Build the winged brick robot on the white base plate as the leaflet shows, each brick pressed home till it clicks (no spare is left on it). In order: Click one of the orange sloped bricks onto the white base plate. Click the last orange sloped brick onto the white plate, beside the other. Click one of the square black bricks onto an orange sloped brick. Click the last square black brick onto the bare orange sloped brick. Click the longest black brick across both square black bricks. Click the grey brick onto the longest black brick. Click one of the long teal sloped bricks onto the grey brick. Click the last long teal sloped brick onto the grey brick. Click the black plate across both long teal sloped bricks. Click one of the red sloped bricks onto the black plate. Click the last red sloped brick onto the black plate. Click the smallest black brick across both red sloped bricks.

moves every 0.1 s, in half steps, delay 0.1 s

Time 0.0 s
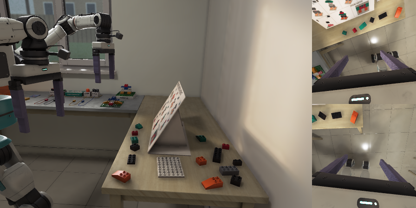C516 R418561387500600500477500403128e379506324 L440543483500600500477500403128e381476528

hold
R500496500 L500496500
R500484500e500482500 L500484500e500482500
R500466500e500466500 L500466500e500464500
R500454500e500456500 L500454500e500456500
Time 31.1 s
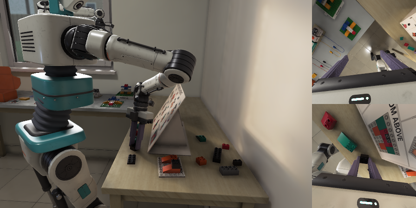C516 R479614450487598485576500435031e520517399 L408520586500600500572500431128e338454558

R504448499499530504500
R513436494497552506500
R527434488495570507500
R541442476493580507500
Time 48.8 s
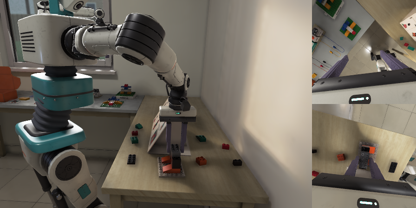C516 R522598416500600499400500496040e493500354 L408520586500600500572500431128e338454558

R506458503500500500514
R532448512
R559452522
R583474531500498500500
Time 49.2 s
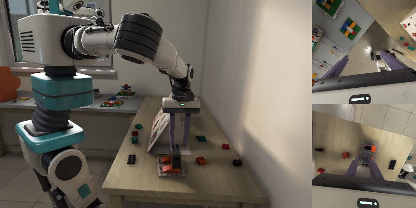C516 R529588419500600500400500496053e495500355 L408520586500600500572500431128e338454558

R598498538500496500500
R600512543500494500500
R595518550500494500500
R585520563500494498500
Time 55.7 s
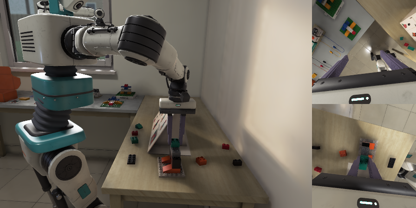C516 R522593420500600499400500496031e495501355 L408520586500600500572500431128e338454558

R500530500
hold
R500528498
hold
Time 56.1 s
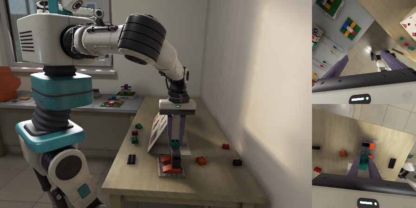C516 R522593420501600499400501496031e495501356 L407520586500600500572500431128e338454558

hold
R500514498
R500504498500500502510
R500502500500500502509
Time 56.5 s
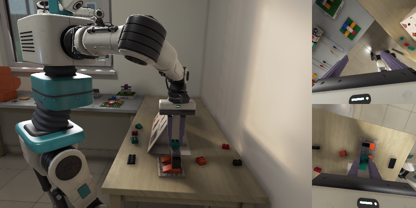C516 R522594420500600499400500496031e495501356 L408520586500600500572500431128e338454558

hold
hold
hold
R500500500
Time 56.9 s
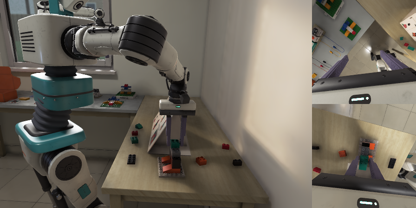C516 R522594420500600499400500496040e495501356 L408520586500600500572500431128e338454558

R500496500
R500476500
R494452501501498504514
R471432510502494512500
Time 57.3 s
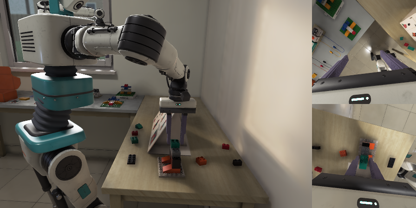C516 R522588420499600500400499496040e494500354 L408520586500600500572500431128e338454558

R446428521501492520500
R422446536501492522500
R406472551501490520500
R412504566500490516500
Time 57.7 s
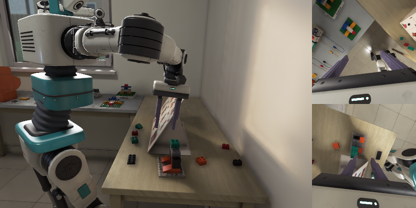C516 R506577428485599500402485489054e496500356 L408520586500600500572500431128e338454558

R428530580502490512500
R441548586503490506500
R449556587502492500500
R451558585503492492500e564522603
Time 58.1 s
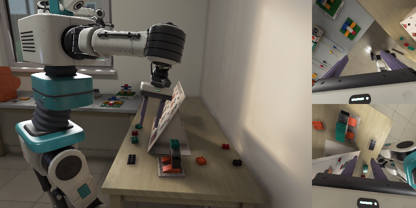C516 R492586446480598499404481482054e511504374 L408520586500600500572500431128e338454558

R448558581504490485500e555524614
R448560577504490481500e546532623
R447564570503492479500
R461568554504494481500
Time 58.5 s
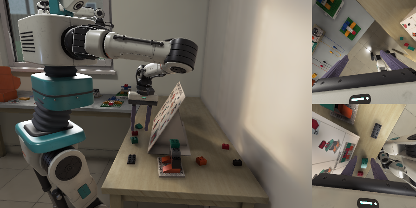C516 R481599463494600499403494475054e521511401 L408520586500600500572500431128e338454557

R474564534502494486500
R488540516
hold
hold
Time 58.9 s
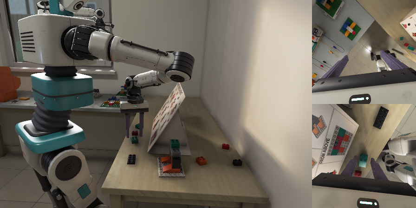C516 R477608467500600500404500472054e521518412 L408520586500600500572500431128e338454557

hold
hold
hold
R500514500
R500526502
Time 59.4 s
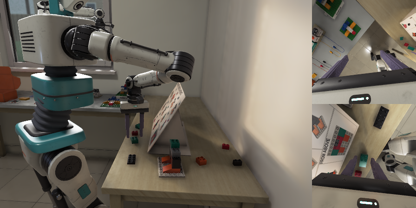C516 R477609467500600500404500472054e521518411 L408520586500600500572500431128e338454558

R500528500
R500520500500502500460
R500512500500502500460
R500506500500500500460
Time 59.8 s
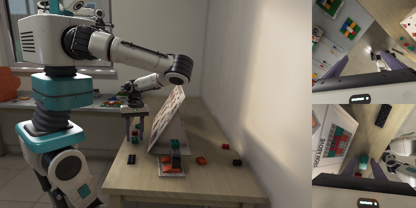C516 R477614467500600500404500473054e521521412 L408520586500600500572500431128e338454558

hold
R500500500500500500467
hold
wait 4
R500472500500512500500
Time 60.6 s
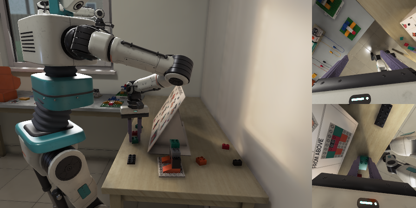C516 R477614467500600500404500473031e521521412 L408520586500600500572500431128e338454558

R500442500500530500500
R502420498498554502500e506464485
R505406495495574505500
R509400493495584505500
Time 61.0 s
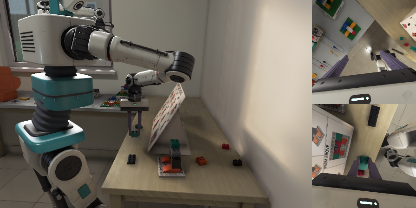C516 R478601467499600500400499503031e522514408 L408520586500600500572500431128e338454558

R514402486494586503500
R523404479494584501500
R535410473492584501500
R548422465492586501500
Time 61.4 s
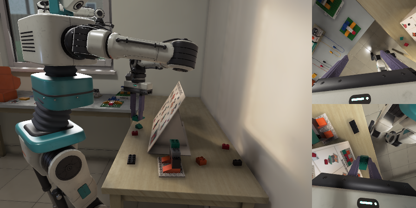C516 R482579464496600498422498562031e521506399 L408520586500600500572500431128e338454558

R559432456494586501500e480464422
R563442443494586499500
R560452434494586497500
R557466424494584497500
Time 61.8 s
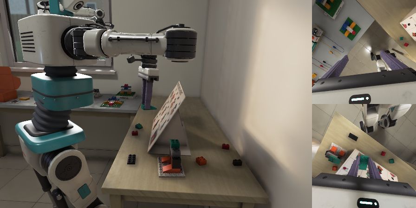C516 R494565453494600497476501597031e515500380 L408520586500600500572500431128e338454558

R552476417494584497500
R549492413495584495500
R549510415495584495500
R550530419495584495500
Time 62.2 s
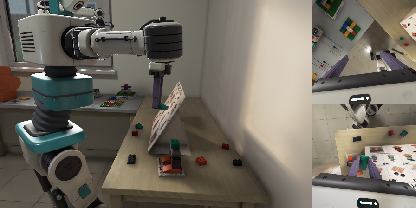C516 R505561435495600498539504592031e500500360 L408520586500600500572500431128e338454558

R551546425497584494500
R550558433499586494500e446500457
R547566441499584494500e457502467
R540574450499584494500e471498480
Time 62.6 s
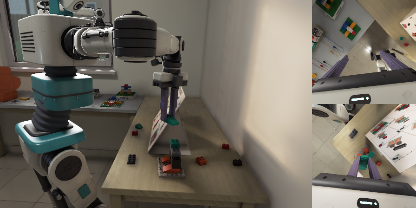C516 R516572419497600499587503549031e488500350 L408520586500600500572500431128e338454558

R533580459501578494500e482498488
R521576475501550496500
R509562491
R502534498500504498500
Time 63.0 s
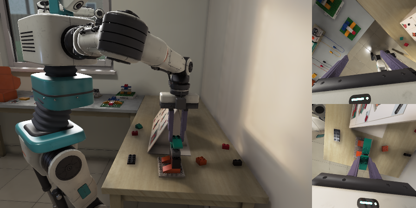C516 R522588412499600500600501505031e487500350 L408520586500600500572500431128e338454558

R498510500
hold
hold
hold
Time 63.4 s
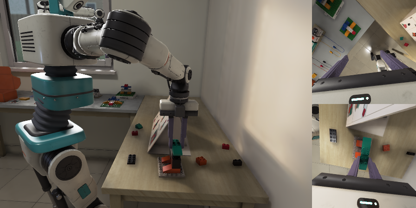C516 R522591411500600500600500504031e487500350 L408520586500600500572500431128e338454558

R501502504
R501504508500500502500
R501504506
R500504502
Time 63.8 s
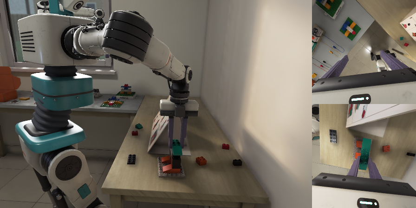C516 R522592413499600500600501504031e488500351 L408520586500600500572500431128e338454558

R500510500
R500514498
R500520500
R500530498
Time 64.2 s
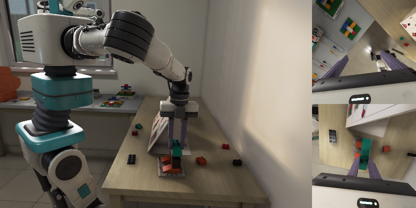C516 R522593413500600500600500504031e489500351 L408520586500600500572500431128e338454558

R500526498
hold
hold
hold
R500514498
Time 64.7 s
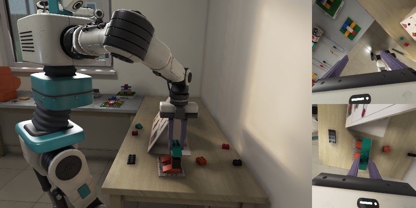C516 R522594413500600500600500504031e489500351 L407520586500600500572500431128e338454558

R500504498500500500510
R500502498500500500509
hold
hold
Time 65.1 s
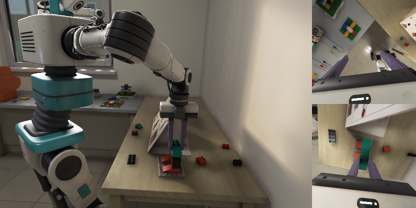C516 R522594412500600500600500504031e489500351 L408520586500600500572500431128e338454558

R500502500
hold
hold
hold
R500496500
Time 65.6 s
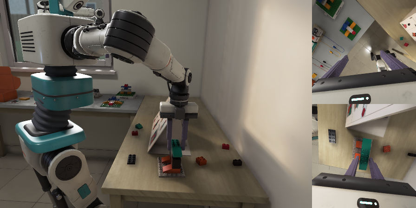C516 R522594412500600500600500504040e489499351 L408520586500600500572500431128e338454558

R500476500500496502500
R496454503500486502540
R482442516501460504540
R461444529501434508540e504506501
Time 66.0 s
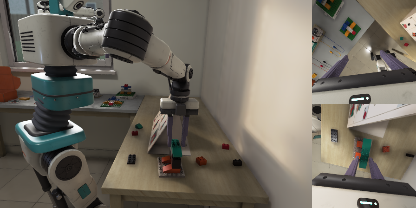C516 R522587413499600500599501512040e487499350 L408520586500600500572500431128e338454558

R440474538502422512540e515508508
R425508540504418512540
R416532533506418511523
R414542523508420511500
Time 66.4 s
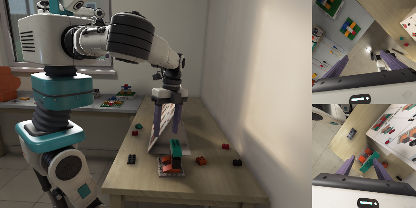C516 R508584421491600499575507566086e491500353 L408520586500600500572500431128e338454558

R416548517510420513500
R417550515512420513500
R421554514514420512500
R427558514515426510500
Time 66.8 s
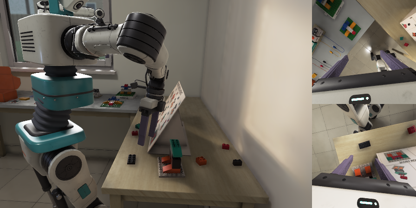C516 R489594425483599498523506597086e497500357 L408520586500600500572500431128e338454558

R443562510511454507500
R459560507
R478538503
R494512501
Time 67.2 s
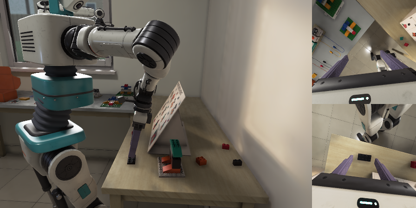C516 R478607427479598499494500600086e504504364 L408520586500600500572500431128e338454558

R500500500500500500500
hold
R502502500
R502516502500502500500
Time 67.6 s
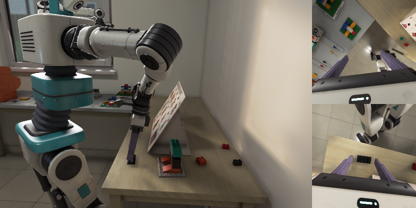C516 R478608427479598499494500600086e504504364 L408520586500600500572500431128e338454558

R500532502
R500532502
R500526502500500500460
R500516500500500500460
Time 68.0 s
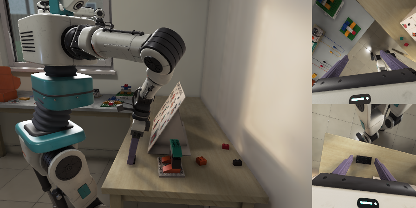C516 R478614427479598499495500600086e506506367 L408520586500600500572500431128e338454558

R500506500500500500460
hold
R500500500500500500460
R500500500500500500490
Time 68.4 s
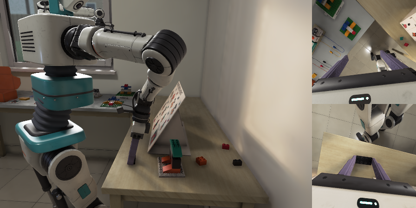C516 R478615427479598499495500600063e507507368 L408520586500600500572500431128e338454558

R500500500500500500490
R500500500500500500490
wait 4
R502472500
R510444497
R531426488
R554416479e444472443
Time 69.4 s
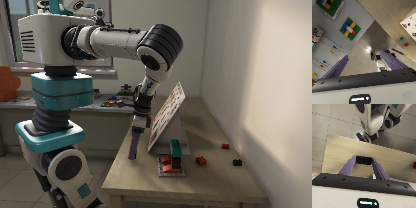C516 R481605426479598499495500600063e501502362 L408520586500600500572500431128e338454558

R573420472e442480445
R585428469e452492458
R595436469498502500500
R599446471
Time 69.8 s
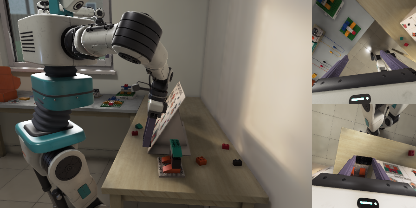C516 R499588420479598499496500600063e491500352 L408520586500600500572500431128e338454558

R604460478
R601476487
R576506492
R544530496500500498500
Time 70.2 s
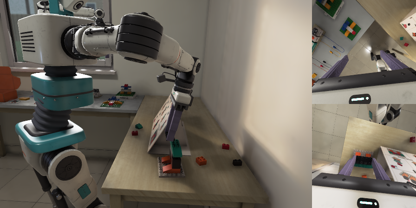C516 R519584416478598499496500600063e495500355 L408520586500600500572500431128e338454558

R520528497
hold
hold
hold
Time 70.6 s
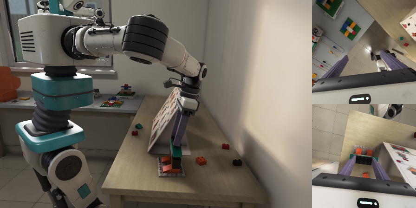C516 R521587416479598499496500600063e496500356 L408520586500600500572500431128e338454558

hold
R500504500
R500508502
R500512502
R500516500
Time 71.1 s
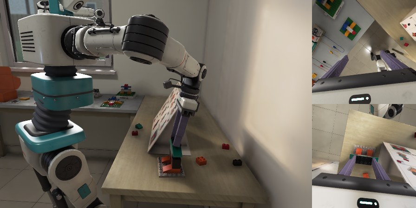C516 R521588416479598499496500600063e497500357 L408520586500600500572500431128e338454558

R500522500
R498530500
R498530500
hold
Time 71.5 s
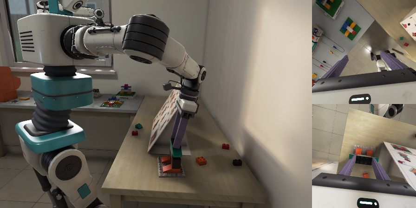C516 R521589416479598498496501600063e497500357 L407520586500600500572500431128e338454558

R498526500502500502500
hold
hold
R500514500
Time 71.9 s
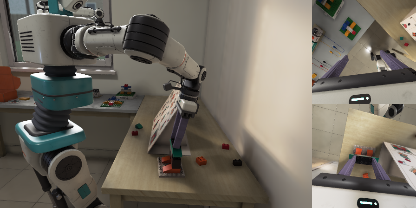C516 R521589416479598499496501600063e497500357 L407520586500600500572500431128e338454558

R500504500500500500510
R500502500500500500509
hold
hold
